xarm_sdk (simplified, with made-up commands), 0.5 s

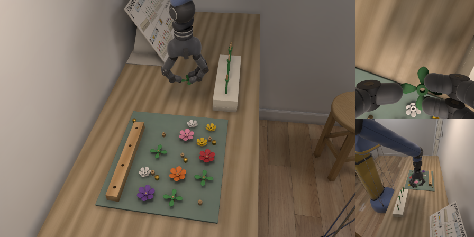R 774 -225 129, 0 0 -100, -87 -50 0, 23, tips 0 -25 159, 15 20 160, -15 20 160. Base. Camera 427 574 817, 31 -63 -71, -92 -38 -6
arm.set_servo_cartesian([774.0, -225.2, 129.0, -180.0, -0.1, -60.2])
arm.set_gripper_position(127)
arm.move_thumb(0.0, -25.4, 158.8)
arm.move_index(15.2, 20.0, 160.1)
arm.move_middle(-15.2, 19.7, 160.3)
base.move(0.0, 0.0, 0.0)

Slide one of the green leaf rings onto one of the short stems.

arm.set_servo_cartesian([749.7, -343.2, 169.1, -179.9, 0.0, -44.9])
arm.set_gripper_position(44)
arm.move_thumb(0.0, -23.0, 157.8)
arm.move_index(15.2, 18.1, 159.4)
arm.move_middle(-15.2, 17.7, 159.4)
base.move(0.0, -0.1, 0.0)
